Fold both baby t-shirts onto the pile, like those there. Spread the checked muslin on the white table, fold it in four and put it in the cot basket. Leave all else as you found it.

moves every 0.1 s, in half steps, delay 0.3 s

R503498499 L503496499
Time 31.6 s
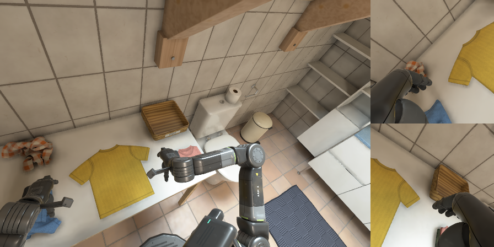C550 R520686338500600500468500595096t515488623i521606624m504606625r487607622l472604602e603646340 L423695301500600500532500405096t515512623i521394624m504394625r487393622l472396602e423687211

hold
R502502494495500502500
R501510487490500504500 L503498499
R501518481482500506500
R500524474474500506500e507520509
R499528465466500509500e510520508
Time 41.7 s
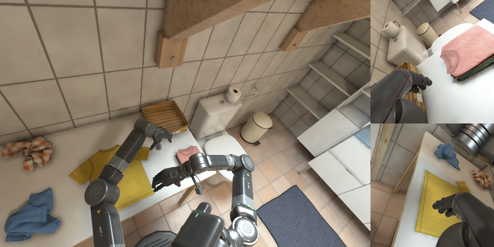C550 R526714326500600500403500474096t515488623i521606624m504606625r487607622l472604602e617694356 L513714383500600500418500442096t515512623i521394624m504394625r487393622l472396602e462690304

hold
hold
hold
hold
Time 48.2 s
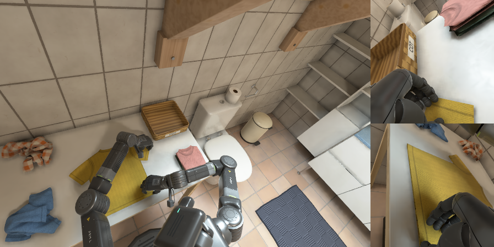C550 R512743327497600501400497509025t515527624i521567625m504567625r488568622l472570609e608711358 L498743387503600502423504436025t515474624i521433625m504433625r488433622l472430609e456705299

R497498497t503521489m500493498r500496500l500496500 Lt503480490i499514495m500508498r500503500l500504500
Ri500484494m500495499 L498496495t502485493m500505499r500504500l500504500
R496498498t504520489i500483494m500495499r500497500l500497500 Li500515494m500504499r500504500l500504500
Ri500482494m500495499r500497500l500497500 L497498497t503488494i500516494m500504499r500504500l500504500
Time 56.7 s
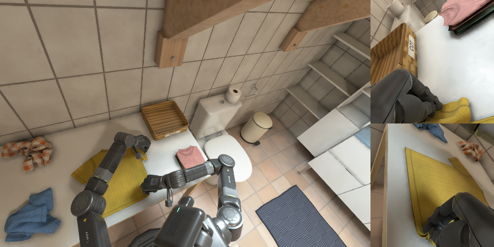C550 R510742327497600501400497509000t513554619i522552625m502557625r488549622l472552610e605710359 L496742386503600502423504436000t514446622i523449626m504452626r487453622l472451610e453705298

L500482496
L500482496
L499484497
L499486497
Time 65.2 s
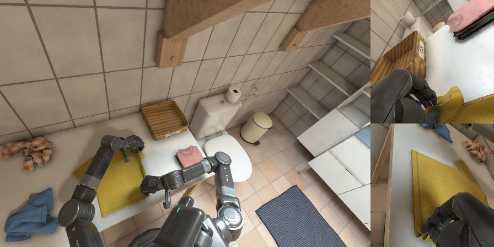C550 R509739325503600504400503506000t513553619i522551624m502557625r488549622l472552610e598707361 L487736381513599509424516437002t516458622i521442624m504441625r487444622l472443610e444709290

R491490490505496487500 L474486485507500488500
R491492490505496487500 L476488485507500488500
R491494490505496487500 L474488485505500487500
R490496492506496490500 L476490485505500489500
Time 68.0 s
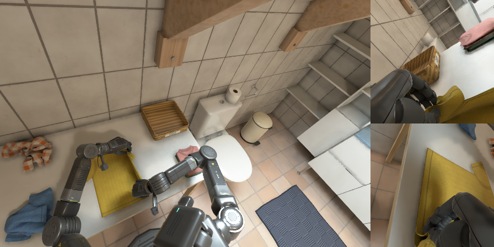C550 R504737321525595516403526498000t513553619i522551624m502557625r488549622l472552610e576700363 L473730374534591522431540440002t516458622i521442624m504441625r487444622l472443610e434715278

R490500492501496492500 L481508488503500493500
R490500492501496492500 L481510488503500493500
R490502492503496493500 L483510489502500494500
R490502494503496493500 L483512489504500495500
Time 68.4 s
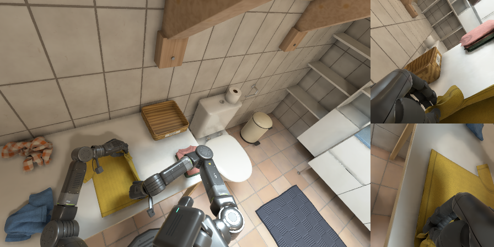C550 R502737320530593519405532495000t513553619i522551625m502557625r488549622l472552610e569699362 L469732372539589524433545441002t516458622i521442624m504441625r487444622l472443610e433719274

R490502494501494492500 L484512491504500495500
R492504494501494492500 L486514492502500494500
R492504494500496494500 L488514493502502496500
R493504495502496494500 L490514492502500496500
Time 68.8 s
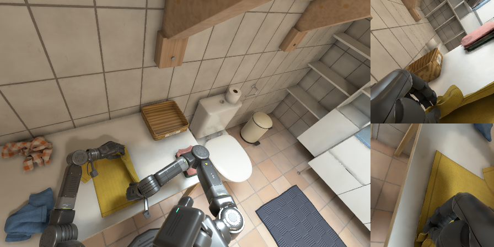C550 R500738319535591521407537493000t513553619i522551625m502557625r488549622l472552610e565698361 L466734370542587526434549443002t516458622i521442624m504441625r487444622l472443610e433721271

R493504495502496496500 L492512492502500496500
R495504496502496496500 L492512494503500497500
R495504496500498496500 L493510495
R497504497500498496500 L497508497501500498500
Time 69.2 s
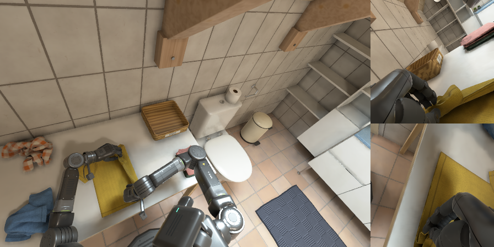C550 R498739318538589523409541490000t513553619i522551625m502557625r488549622l472552610e561698359 L463737368545585527436552443002t516458622i521442624m504441625r487444622l472443610e433723270

L499504497
hold
hold
hold
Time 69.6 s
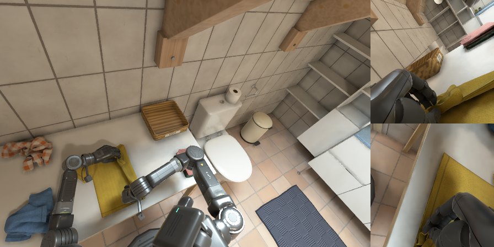C550 R497740317541588524411544489000t513553619i522551625m502557625r488549622l472552610e559698358 L461740368546584528437554444002t516458622i521442624m504441625r487444622l472443610e433725268

hold
hold
R504498500
hold
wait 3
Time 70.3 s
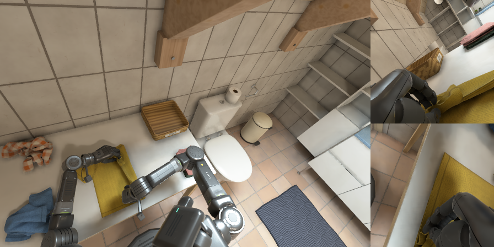C550 R497740318541588524411544489000t513554619i522551625m502557625r488549622l472552610e559698358 L461740368546584528437554444002t516458622i521442624m504441625r487444622l472443610e433725268

R502498501
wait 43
L504498500
R503500499 L507500503
L511500505
R501500498 L513500505
R501500498 L515500506
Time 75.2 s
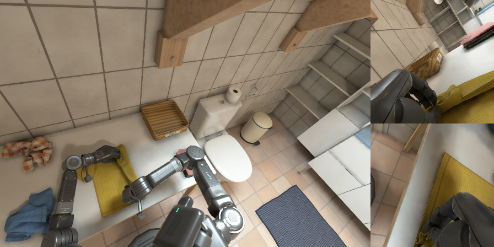C550 R497740318541588524411544489000t513554619i522551625m502557625r488549622l472552610e559698359 L461740368546584528437554444002t516458622i521442624m504441625r487444622l472443610e433725268

L515500506
R503500499 L511500505
L510500502
hold
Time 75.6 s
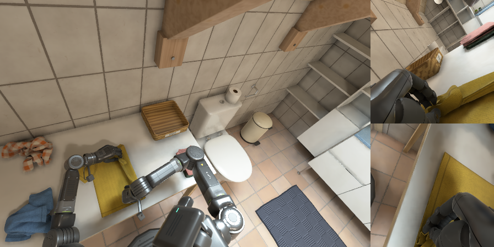C550 R497740318541588524411544489000t513554619i522551625m502557625r488549622l472552610e559698358 L464740369546584528437554444002t516458622i521442624m504441625r487444622l472443610e434725269

hold
hold
hold
hold
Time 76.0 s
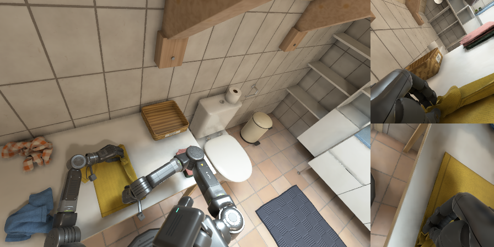C550 R497741318541588524411544489000t513554619i522551625m502557625r488549622l472552610e559698358 L465741370546584528437554444002t516458622i521442624m504441625r487444622l472443610e435726270

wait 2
Rt506517490i498485493m502489496r500501500
Rt504503499i499494497m502494498r500504500l500503500
Rt503486505i500504500m502500500r500508500l500507500
Rt505482506i502506500m501502499r500508500l500509500
Rt506479506i500507501l500506500 L502496501
Rt503487503m500501500
Rt501497501i500501501
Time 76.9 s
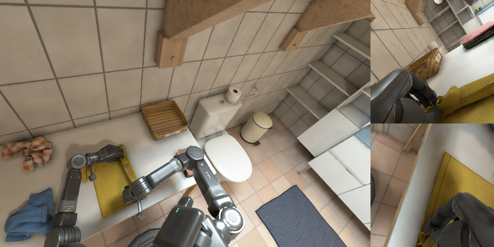C550 R497741318541588524411544489000t511550620i521553624m504557626r488555622l472556609e559698358 L465741370546584528437554444002t516458622i521442624m504441625r487444622l472443610e435726270

Rt499500500i500501500m500501500r500502500l500502500
R501496498t499500500i500502500m500502500r500503500l500503500 Lt500499500i500503500l500499500
Rt499501500i500501500m500501500r500501500l500501500 L501496498t500504501i500500501m500499500r500497500l500496500
R501494498t500496500i500504500m500505500r500504500l500504500 L501494498t499510503i500495501m500496501r500492500l500494500
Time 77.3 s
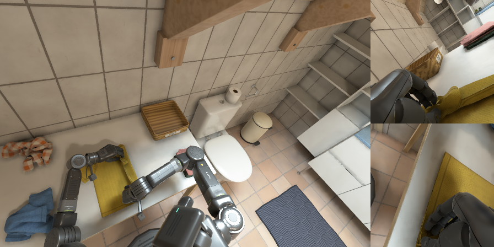C550 R497741318541588524411544489010t516533625i521559625m504558625r488559622l472560609e559698358 L465741370546584528437554444002t516458622i521442624m504441625r487444622l472443610e435725270

R503494499t500499500i501500500m500501500r500500499l501500500 L501494498i500497501m500498501r500495500
R503492499t500494500i500505500m500505500r500505500l501505500 L501492498t500511501i500492500m500493500r500492500l501493500
R501492498t500499500i500501500m501500500r500501500l501500500 L501492498t500502500i500499500m500499500r500499500l501498500
R501490498t500494500i500506500m500505500r500506500l500506500 L499490497t500506500i500495500m500495500r500495500l500494500
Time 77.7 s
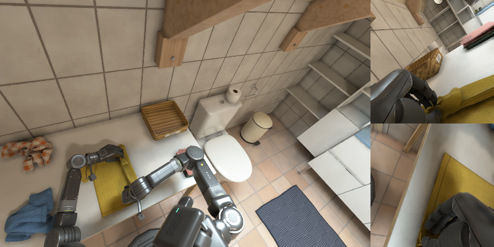C550 R497740317541588524411544489012t515534625i521560626m504560625r488561622l472563610e558698358 L465740370546584528437554444006t515462623i521441625m504440625r487441622l472439610e435725270

R502490496t500499500i500501500m500501500r500501500l499500500 L500490496t500501500i500499500m500499500r500499500l500498500
R502490496499498502500t500495500i500505500m500506500r500505500l500506500 L499488497499500502500t500507500i500493500m500493500r500493500l500493500
R501488498498498506500t500494500i500506500m500507500r500506500l500506500 L499488497498498506500t500506500i500494500m500494500r500494500l500494499e489486500
R501484498494498510500m500506500 L497486497494498510500
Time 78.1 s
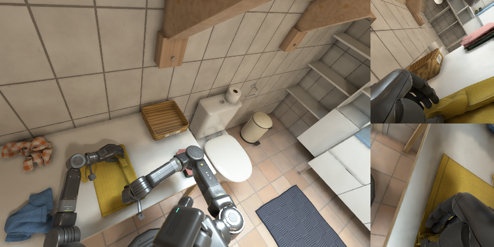C550 R497739317541588524411544489019t515530625i521564625m504564625r488565622l473566610e558698358 L465739370546584528437554444019t515470624i521436625m504436625r487436622l473434610e435725270

R499482497492496514500 L496482494490496513500
R497480497489496515500 L494478493489496515500l500499500
R493476495489496515500 L490474492489496515500
R492474492490496513500 L489472491489496515500
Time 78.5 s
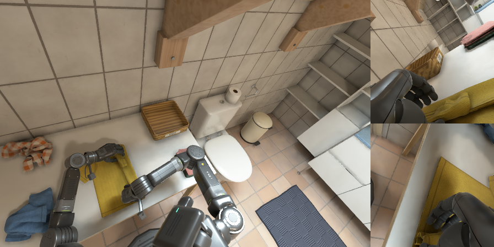C550 R497737317537590523410541487033t515523625i521571625m504571625r488571621l473573610e560697359 L464737369543586527435550442033t515477624i521429625m504429625r487429622l472427609e433722270

R490472492492496514500 L487470490489496515500
R490474492492496514500 L486472487490496513500
R490474492490496513500 L486472487491496511500
R492474492491498511500 L487472490491498511500
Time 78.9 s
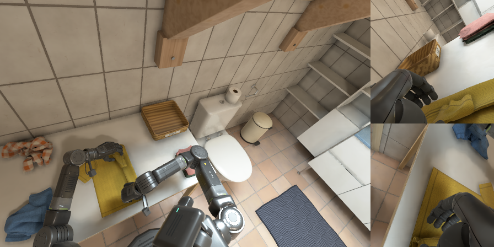C550 R495733316527595517406530481035t515522625i521572625m504572625r488572621l472574610e563698360 L461733368533592521433538437034t515478624i521428626m504428625r487428622l472426609e429717270

R492474492494498510500 L487472490493498512500
R492478494494498508500 L489476491494498510500
R492480494494498508500 L490478492494498508500
R496486494 L494484493495498507500
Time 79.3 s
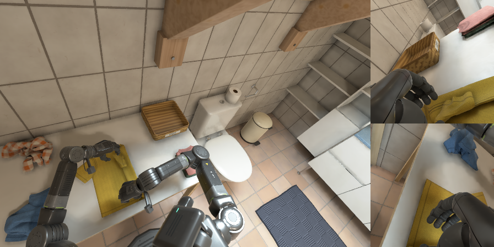C550 R492727314517598511404519477035t515522625i521572625m504572625r488572621l472574610e565699361 L457727365523596514431526433034t515478624i521428626m504428625r487428622l472426609e426710271

hold
hold
hold
hold
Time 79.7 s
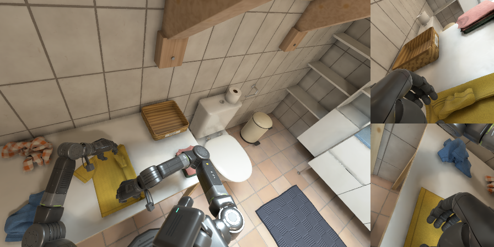C550 R490724313512599508404514476035t515522625i521572625m504572625r488572621l472574610e565699361 L455724363517598511431520431034t515478624i521428626m504428625r487428622l472426609e425707271

hold
hold
L504498500
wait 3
R501494498 L503494499
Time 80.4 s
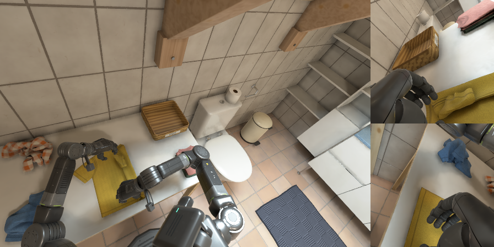C550 R490724313512599508404514476035t515522625i521572625m504572625r488572621l472574610e565699361 L455724364517598511431520431034t515478624i521428625m504428625r487428622l472426609e425707271

R501482498e504488495 L503478499e513496505
R503464499501498503500e507474488 L503458497502500501500e527486509
R503448497e509464484 L503446497e533474509
R503444497e505462483 L503444497e534468512
R503450499e505466483 L503452499e532466511
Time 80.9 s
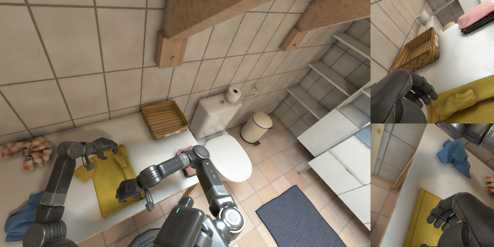C550 R490721313512599508404514476035t515522625i521572625m504572625r488572621l472574610e565698360 L455721364517598511431520431034t515478624i521428626m504428625r487428622l472426609e426706271

R501460503e507470483 L500462500e531466509
R501474503498502499500e510478482 L499476502e530472506
Re505494489 L502492501e523488507
R503498499500500500500 L503500499498500499500e513500505
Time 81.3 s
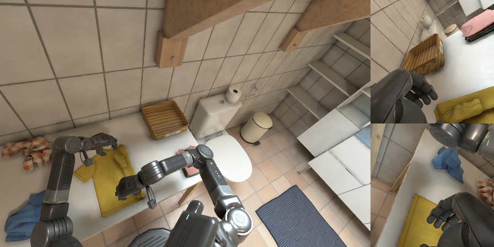C550 R490711312511599509404513475035t515522625i521572625m504572625r488572621l472574610e566690357 L455710363517598512431521431034t515478624i521428626m504428625r487428622l472426609e432700273

L503502499
R500496500
hold
R499498497 L498498495
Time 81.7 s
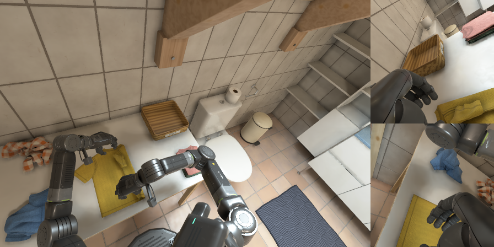C550 R490709313512599508404513475035t515522625i521572625m504572625r488572621l472574610e568688354 L455709363518598511431520431034t515478624i521428626m504428625r487428622l472426609e437697274

R492506494499498502500 L485506489499500502500
R482516490498496504500 L469514485498498504500
R475522487497494503500 L460520481498496504500
R471524486497492503500t500501500i500499500m500499500r500499500 L455524477498496504500t500499500i500501500l500501500
